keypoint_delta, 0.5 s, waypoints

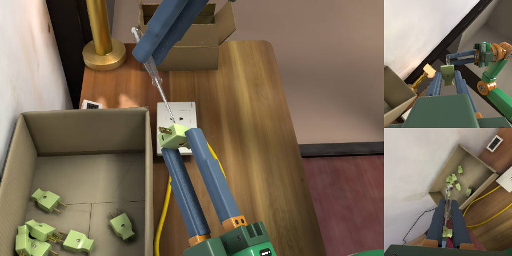R -41 336 406, -56 79 -26, 61 61 51, 12. L -3 381 304, -36 -32 88, 69 -73 2, 25. Camera 642, 1 75 66, 100 -1 0

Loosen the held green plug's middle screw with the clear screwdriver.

R499500500507508505493493493 L501498500485541508513464492
